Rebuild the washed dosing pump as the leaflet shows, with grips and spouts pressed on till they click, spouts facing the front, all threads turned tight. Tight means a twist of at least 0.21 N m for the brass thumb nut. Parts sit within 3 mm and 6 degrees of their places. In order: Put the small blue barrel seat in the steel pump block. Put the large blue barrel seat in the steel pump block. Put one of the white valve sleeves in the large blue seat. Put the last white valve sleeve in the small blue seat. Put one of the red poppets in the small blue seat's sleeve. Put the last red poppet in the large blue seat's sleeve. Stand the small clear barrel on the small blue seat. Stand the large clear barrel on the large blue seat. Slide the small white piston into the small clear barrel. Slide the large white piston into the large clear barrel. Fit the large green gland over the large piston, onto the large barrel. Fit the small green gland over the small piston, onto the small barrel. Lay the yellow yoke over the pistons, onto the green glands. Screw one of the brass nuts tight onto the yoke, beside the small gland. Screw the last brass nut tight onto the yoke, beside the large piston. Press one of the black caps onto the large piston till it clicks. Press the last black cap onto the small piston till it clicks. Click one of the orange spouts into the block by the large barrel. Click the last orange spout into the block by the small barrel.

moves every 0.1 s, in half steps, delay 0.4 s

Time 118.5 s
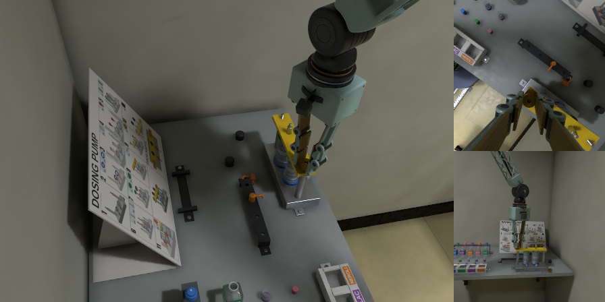C547 R551684411500600500453500588027e598509351

R501502503500582500500
R501502503500582500500
R501502503500582500500
R501502503500562500500
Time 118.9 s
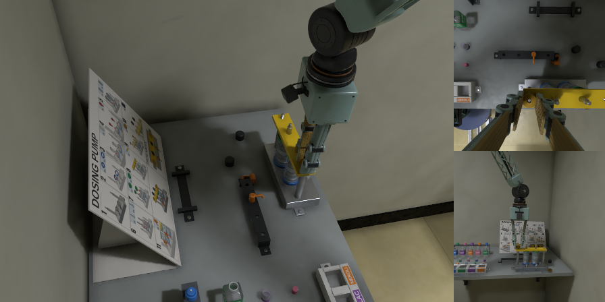C547 R551684411500600500506500600027e598509351

R501502503500530500500
hold
hold
R502502501500500500510
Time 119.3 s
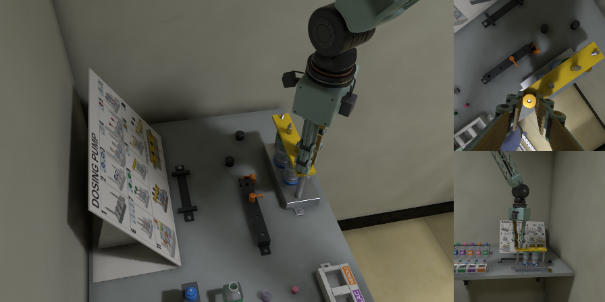C547 R551684411500600500564500577027e598509351

hold
hold
R499502502
R499500502500494500500
R500500500500466500500
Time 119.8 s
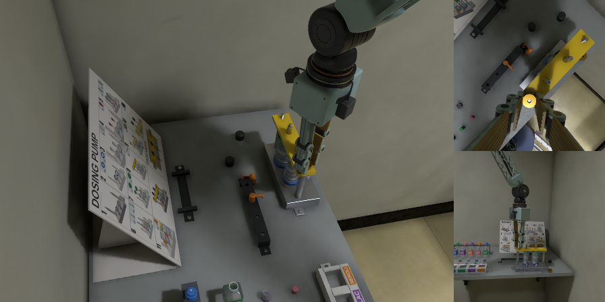C547 R551684411500600500567500574027e598509351

R500500500500436500500
R500500500500424500500
R500500500500422500500
R500500500500422500500
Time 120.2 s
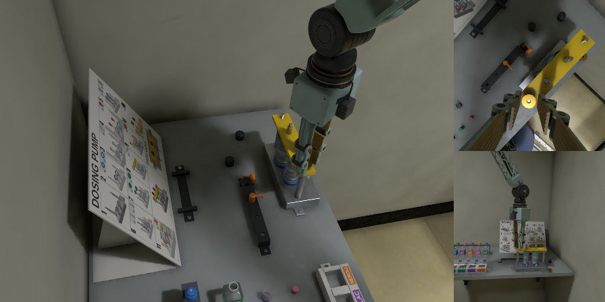C547 R551684412500600500558500581037e598509351

R500500500500422500500
R500500500500422500500
R500500500500422500500
R500500500500422500500
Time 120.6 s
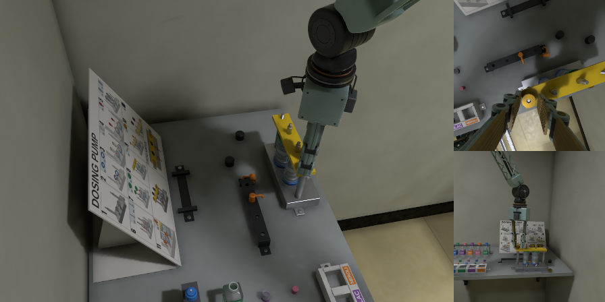C547 R551684412500600500510500599037e598509351

R500500500500422500500
R500500500500422500500
R500500500500422500500
R500500500500422500500
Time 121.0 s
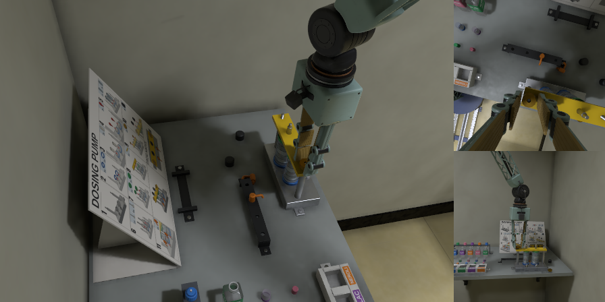C547 R551684412500600500445500584037e598509351

R500500500500422500500
R500500500500422500500
R500500500500422500500
R500500500500422500500
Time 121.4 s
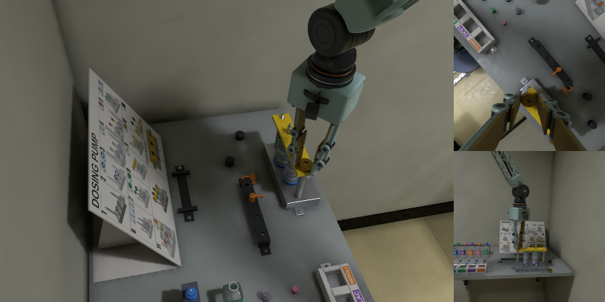C547 R551684412500600500410500545037e598509351

R500500500500422500500
R500500500500422500500
R500500500500422500500
R500500500500422500500
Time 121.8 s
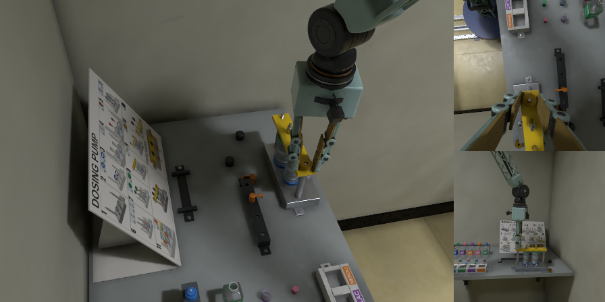C547 R551684412500600500401500486037e598509351

R500500500500420500500
R500500500500420500500
R500500500500420500500
R500500500500420500500
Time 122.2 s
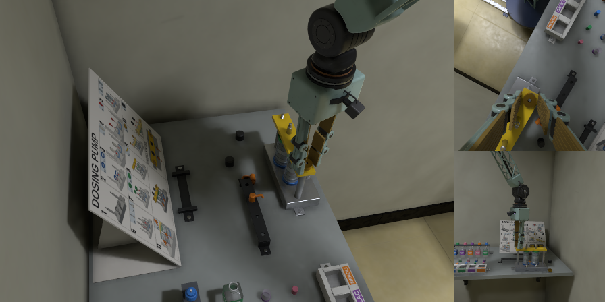C547 R551684412500600500432500427037e598509351

R500500500500418500500
R500500500500420500500
R500500500500422500500
R500500500500422500500
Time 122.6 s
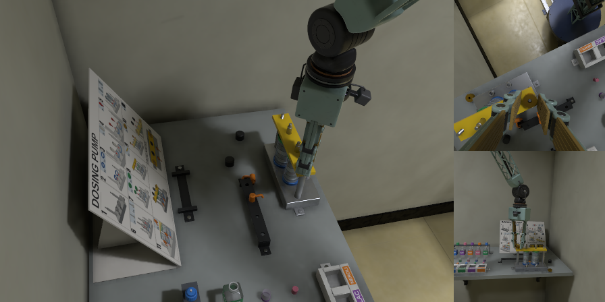C547 R551684412500600500480500402037e598509351

R500500500500422500500
R500500500500422500500
R500500500500422500500
R500500500500422500500
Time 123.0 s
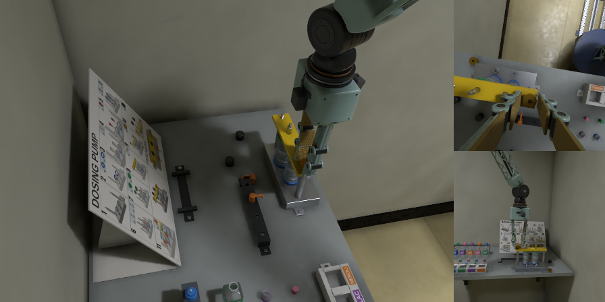C547 R551684412500600500540500408037e598509351

R500500500500424500500
R500500500500424500500
R500500500500424500500
R500500500500448500500
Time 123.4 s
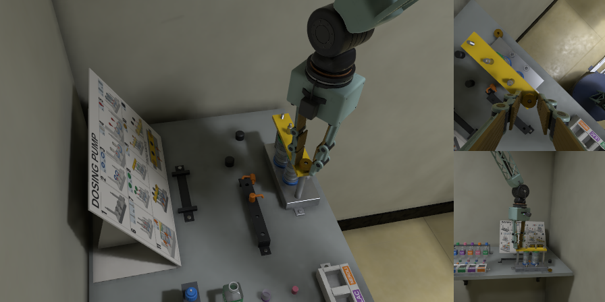C547 R551684412500600500585500448037e597509351

hold
R500500500500498500500
R500500500500500500480
hold
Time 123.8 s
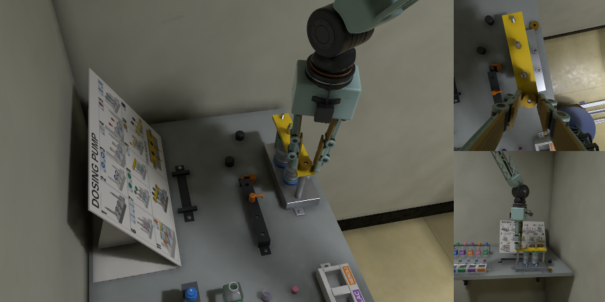C547 R551684412500600500600500502037e597509351

hold
hold
hold
hold
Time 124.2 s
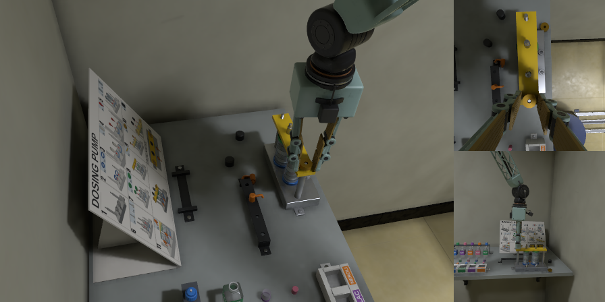C547 R551684412500600500600500506034e597509351

R500500500500502500500
R500500500500528500500
R500500500500560500500
R500500500500576500500
R500500500500578500500
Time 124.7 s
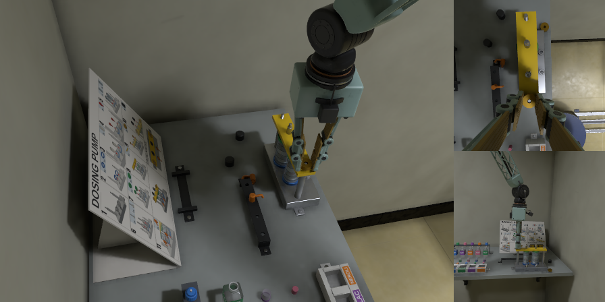C547 R551684412500600500600500505027e597509351

R499500502500578500500
R499500502500578500500
R499500502502578501500
R499500502502578501500
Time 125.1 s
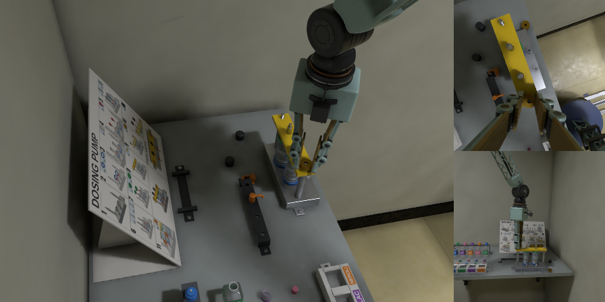C547 R551684412501600500592499461027e597509351

R499500502500578500500
R499500502500578500500
R499500502502578501500
R499498502500580500500
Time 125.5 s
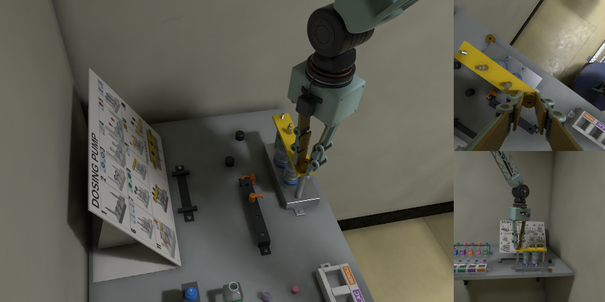C547 R551684411500600500554500416027e597509351

R499498502500580500500
R499498502502578501500
R499498502500580500500
R498498503500582500500
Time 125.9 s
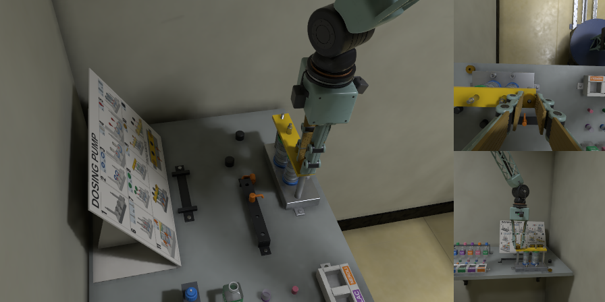C547 R551684411500600500496500400027e598510351

R498498503502580501500
R498498503502578501500
R498498503500578500500
R499498504500578500500
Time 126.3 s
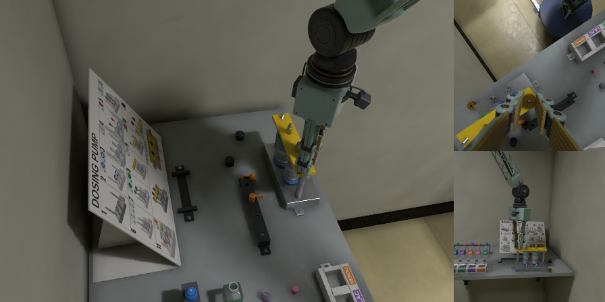C547 R551684411500600499439499421027e598510351

R499498504503578499500
R499498504503578499500
R499498504500578500500
R499498504500578500500
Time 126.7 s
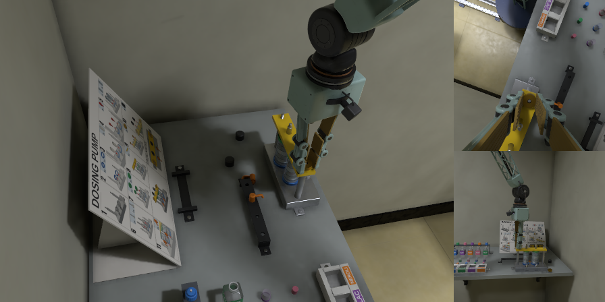C547 R551684411500600499405500470027e598510352

R501498503501578498500
R501498503503578499500
R501498503500576500500
R501498503500578500500
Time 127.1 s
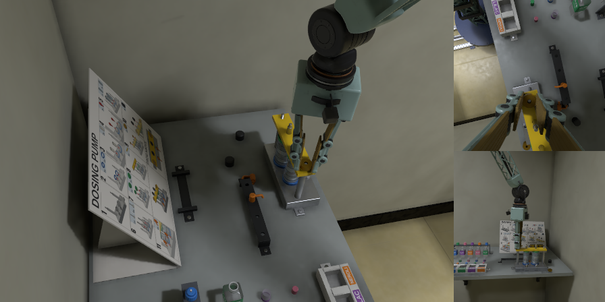C547 R551684411500600499407500536027e598510352

R501498503501578498500
R501498503501578498500
R501498503501578498500
R501498503500578500500
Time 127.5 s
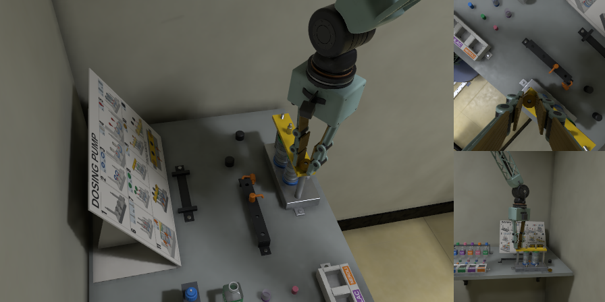C547 R551684411499600499438500578027e598509351

R501498503500578500500
R501498503501578498500
R501498503500578500500
R502498501500578500500
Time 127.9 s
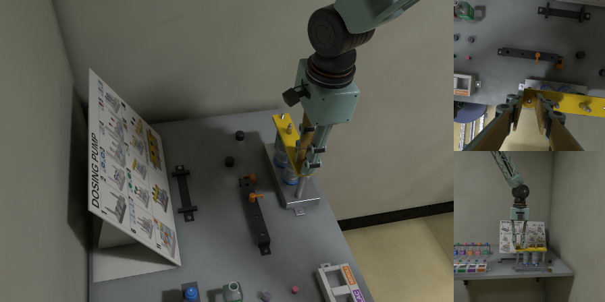C547 R551684411500600499501501600027e598510351

R502498501501560498500
R502498501500528500500
hold
hold
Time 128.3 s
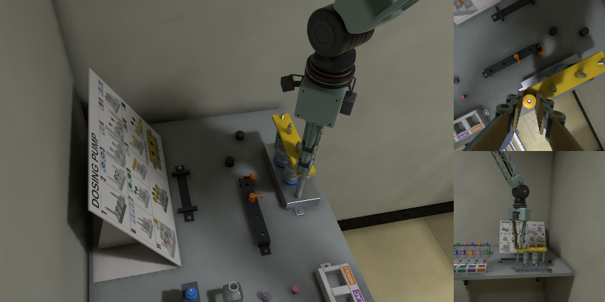C547 R551684411500600499551501586027e598510351

R502498501501500498510
hold
hold
R500496500500498500500
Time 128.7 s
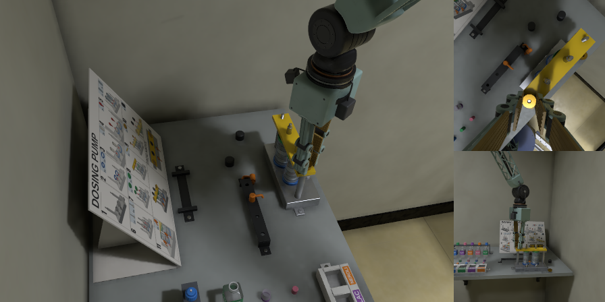C547 R551684411500600500568501574027e598510351

R498498499500492500500
R500500500500466500500
R500502500500438500500
R500500500500424500500
